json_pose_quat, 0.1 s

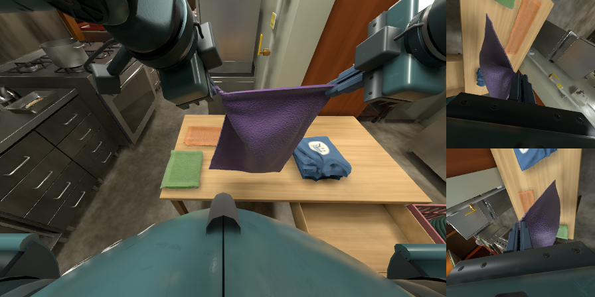R 376 -209 1214, 63 10 -77, -77 10 -63, 3. L 376 27 1215, 64 -25 -73, 77 20 61, 3. Base. Head 0 49. Camera 107 0 1349, 66 0 -75, 0 -100 0
{"right": {"position": [0.376, -0.209, 1.214], "rotation": [0.283, -0.644, 0.684, -0.191], "gripper": 0.003}, "left": {"position": [0.376, 0.027, 1.215], "rotation": [0.344, 0.620, 0.693, 0.131], "gripper": 0.003}, "base": [0.000, 0.000, 0.000], "head": [0.001, 0.851]}

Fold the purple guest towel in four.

{"right": {"position": [0.376, -0.210, 1.214], "rotation": [0.283, -0.645, 0.684, -0.190]}, "left": {"position": [0.376, 0.028, 1.215], "rotation": [0.342, 0.618, 0.695, 0.134], "gripper": 0.000}, "head": [0.002, 0.851]}
